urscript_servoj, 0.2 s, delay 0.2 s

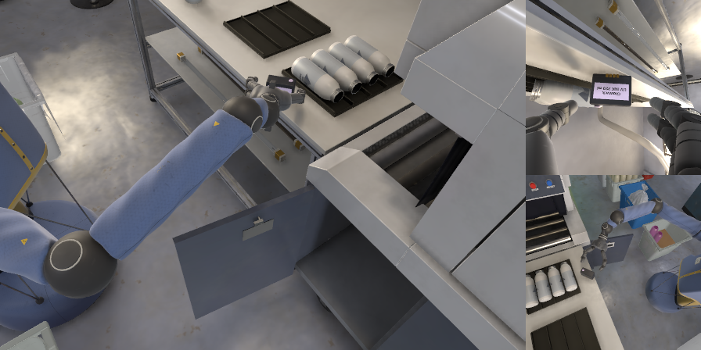R joints 93 15 -79 76 -40 23 -12, 907 311 916, 4 90 -44, -100 5 0, 119, tips 0 -71 177, 15 70 178, -15 70 178. Torso joints 350. Camera 964 -606 1643, -5 62 -78, 99 14 5
servoj([1.6281, 0.2626, -1.3861, 1.3329, -0.7010, 0.4034, -0.2043])
rq_move(56)
set_thumb([0.000, -0.071, 0.177])
set_index([0.015, 0.070, 0.178])
set_middle([-0.015, 0.070, 0.178])
set_torso([0.350])

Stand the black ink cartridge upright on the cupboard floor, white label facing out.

servoj([1.6114, 0.1994, -1.4152, 1.2773, -0.6655, 0.3875, -0.2155])
rq_move(73)
set_thumb([0.000, -0.068, 0.177])
set_index([0.015, 0.062, 0.178])
set_middle([-0.015, 0.062, 0.178])
set_torso([0.351])
